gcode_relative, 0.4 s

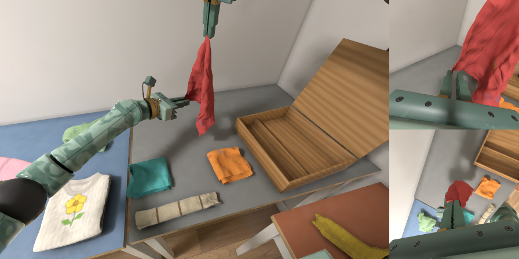R 607 -170 394, 18 -1 -98, -76 -64 -13, 2. L 646 -103 163, 41 -88 -24, -91 -42 0, 10. Base. Head -14 46. Camera 174 -20 503, 68 -17 -72, -25 -97 0

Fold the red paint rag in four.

T1 G91 G1 X0.0 Y0.0 Z0.0 A0.0 B0.0 C0.0 S2.0
T2 G91 G1 X-0.7 Y-1.2 Z0.0
